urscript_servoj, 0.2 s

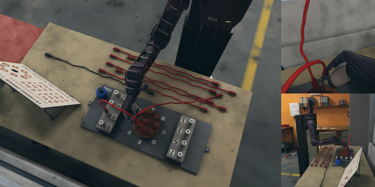R joints 3 12 16 102 27 -52 43, 527 -263 146, 51 54 -67, 73 -68 1, 4, tips 15 27 104, 14 50 105, 6 38 53, -8 36 47, -18 35 42. Torso joints 791. Base. Camera 854 -160 1178, -40 -10 -91, -22 98 -1
servoj([0.0494, 0.2071, 0.2777, 1.7830, 0.4746, -0.9059, 0.7518])
rq_move(242)
set_thumb([0.015, 0.027, 0.104])
set_index([0.014, 0.050, 0.105])
set_middle([0.006, 0.038, 0.053])
set_ring([-0.008, 0.036, 0.047])
set_little([-0.018, 0.035, 0.042])
set_torso([0.791])
set_base([0.000, 0.000, 0.0000])

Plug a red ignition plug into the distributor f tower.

servoj([0.0496, 0.2072, 0.2777, 1.7833, 0.4748, -0.9069, 0.7523])
rq_move(255)
set_thumb([0.018, 0.052, 0.093])
set_index([0.018, 0.025, 0.092])
set_ring([-0.008, 0.035, 0.047])
set_base([0.000, 0.000, 0.0003])
